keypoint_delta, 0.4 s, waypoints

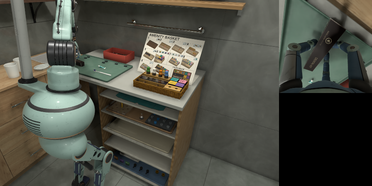R -526 523 1443, -9 100 -2, 49 6 87, 39, tips 0 -33 146, 20 15 144, -19 15 144. Base. Camera 1390, 1 50 87, 100 -2 0

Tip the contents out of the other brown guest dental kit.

R502504499508500512493498486t500511497i496494498m502493498
